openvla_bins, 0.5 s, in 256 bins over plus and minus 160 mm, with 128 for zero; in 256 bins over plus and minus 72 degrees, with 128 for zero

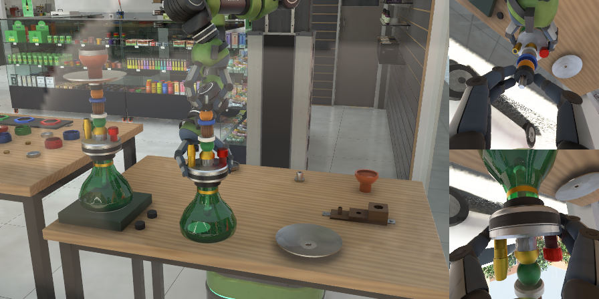R -45 48 1150, 25 82 -52, 95 -10 30, 94, tips 0 -55 145, 12 57 147, -12 56 147. L -42 -111 1095, -8 99 11, 96 5 28, 27, tips 0 23 145, 12 -21 147, -12 -21 146. Base. Camera 1277, 0 -95 -31

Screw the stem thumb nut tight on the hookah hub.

128 128 128 128 128 128 160 128 128 128 128 128 128 128 128 128 128 128 127 128 202 152 48 128 131 128 128 125 127 128 132 128 128 128 128
